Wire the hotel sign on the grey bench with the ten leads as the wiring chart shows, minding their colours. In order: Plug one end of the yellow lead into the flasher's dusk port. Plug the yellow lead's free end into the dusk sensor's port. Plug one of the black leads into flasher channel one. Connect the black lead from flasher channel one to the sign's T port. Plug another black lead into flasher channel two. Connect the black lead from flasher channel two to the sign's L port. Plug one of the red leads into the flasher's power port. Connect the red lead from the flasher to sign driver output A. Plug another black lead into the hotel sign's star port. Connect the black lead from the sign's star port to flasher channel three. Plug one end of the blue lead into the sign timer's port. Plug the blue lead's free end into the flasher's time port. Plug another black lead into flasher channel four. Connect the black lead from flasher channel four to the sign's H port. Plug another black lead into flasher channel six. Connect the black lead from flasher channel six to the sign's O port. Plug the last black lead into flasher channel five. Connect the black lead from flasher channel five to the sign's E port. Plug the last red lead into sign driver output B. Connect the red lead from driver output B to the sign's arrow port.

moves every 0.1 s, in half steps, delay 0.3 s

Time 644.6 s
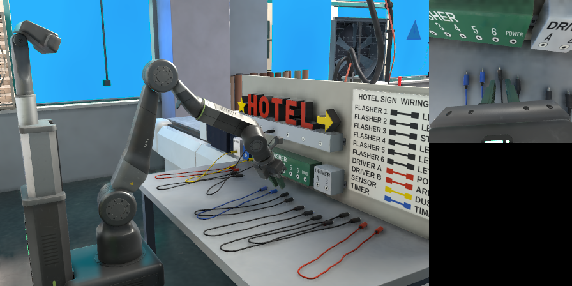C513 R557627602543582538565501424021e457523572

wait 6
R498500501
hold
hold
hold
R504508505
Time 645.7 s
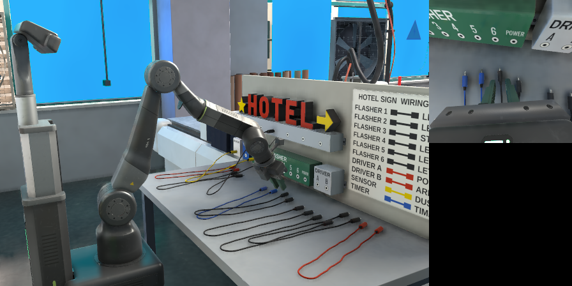C513 R558628603543582538565500424021e458524572

R512518510
R516528514
R517530516499500498500
R512526512
R506514508
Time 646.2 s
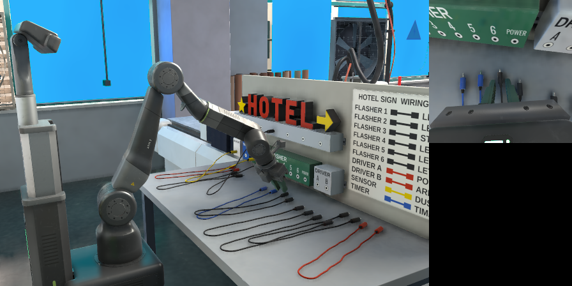C513 R560631604543582538565501424021e461525573

R502504504
R498500501
R497498499500500500479
hold
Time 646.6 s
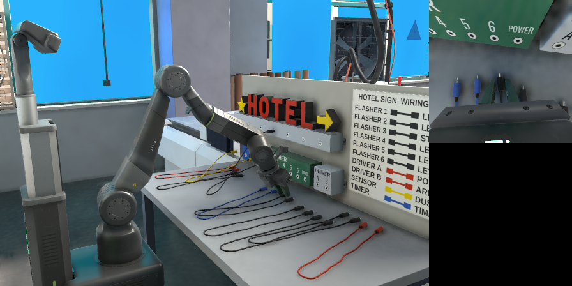C513 R563636607544582537565500424021e466528576

hold
hold
hold
hold
hold
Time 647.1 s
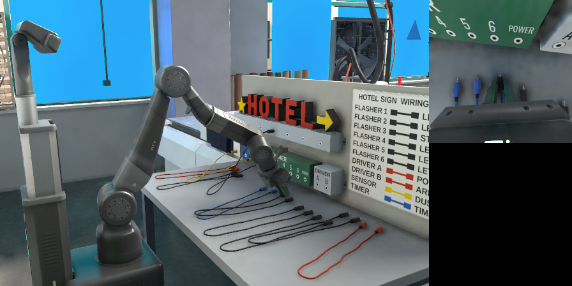C513 R563636607544582537565500424013e466528576

hold
R497490499
R495478498
R493460499
R489444505500502500500
R485428514500504500500
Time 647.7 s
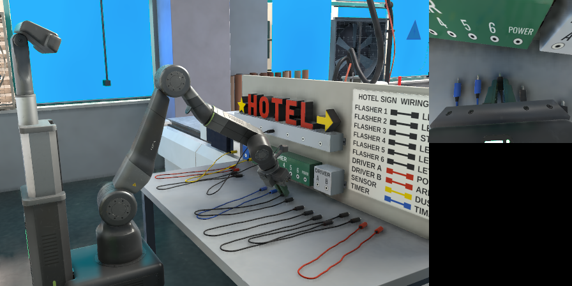C513 R562635607544582537565500424012e465527576

R481418525500506500500
R477416536500508500500
R476420545500510500500
R472430556500510500500
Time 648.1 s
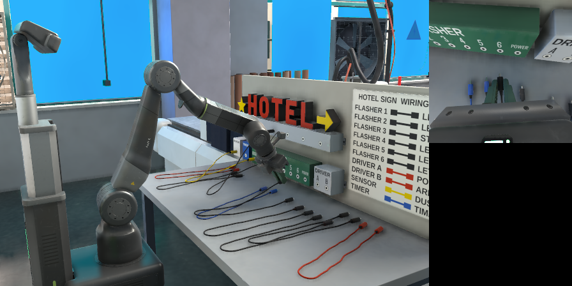C513 R560621609544582536563500423012e458524574

R470446566500510500500
R467468574502510499500
R463488578502510499500
R462508581500510500500
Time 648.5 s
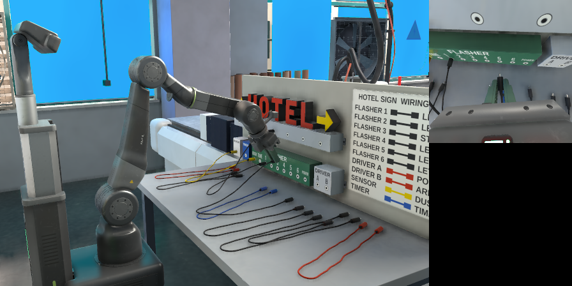C513 R554605620547582532557500418012e447520575

R464526580500510500500
R471540572502510499500
R479550562502510499500
R492552551
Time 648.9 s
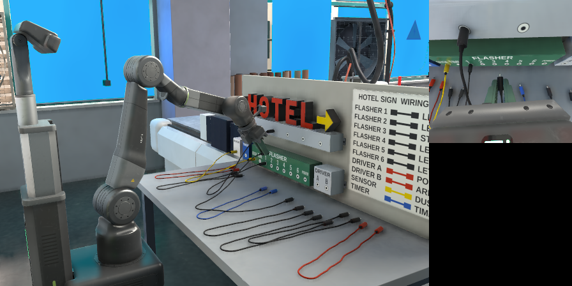C513 R547604638550582528551499414012e443520579

R503552538501504502500
R512544525
R517534516
R515520508
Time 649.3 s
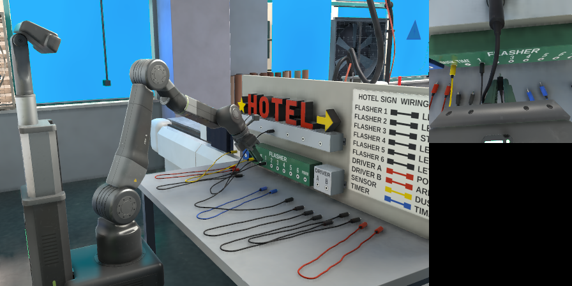C513 R543615651551582526546500411012e446523588

R510510502
R504504500
hold
hold
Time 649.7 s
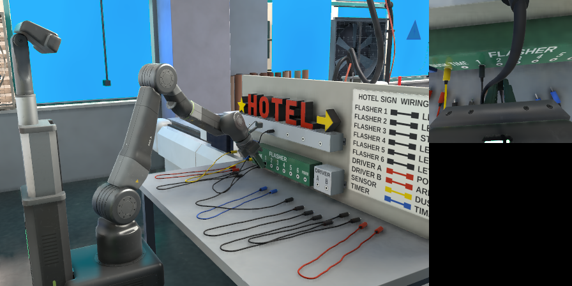C513 R547622654551582526545500411012e452527594

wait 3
R503498501
R509498505
R516500505
R520500508
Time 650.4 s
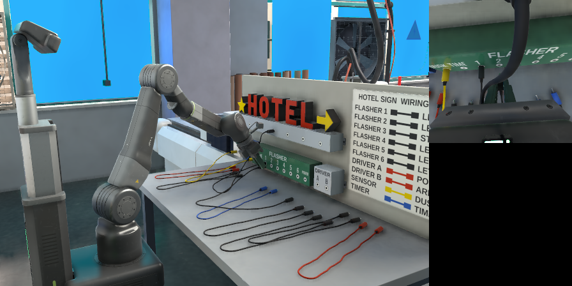C513 R547623654551582526545500411012e452527595

R521498510
R520498508501500497500
R520498508
R522498509
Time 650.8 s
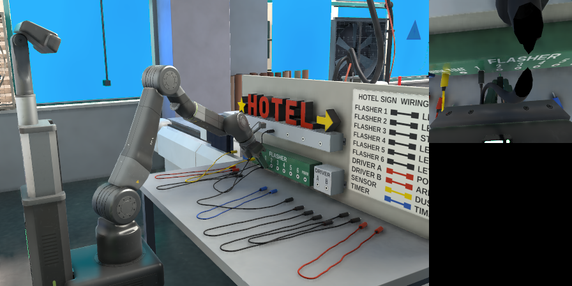C513 R551623656551582526545500411012e455528596

R526498512
R524498513502500495500
R521498510
hold
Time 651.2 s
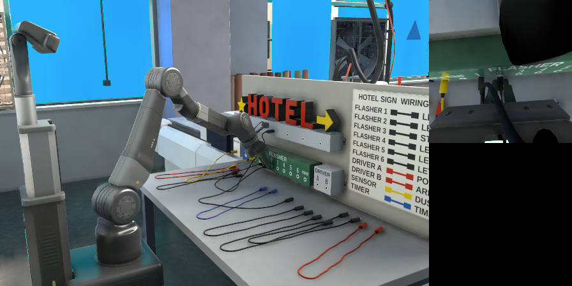C513 R554623658551582525545500411012e457530598

hold
R508498503503500496500
R499498498502500499510
R496498497502500499509
hold
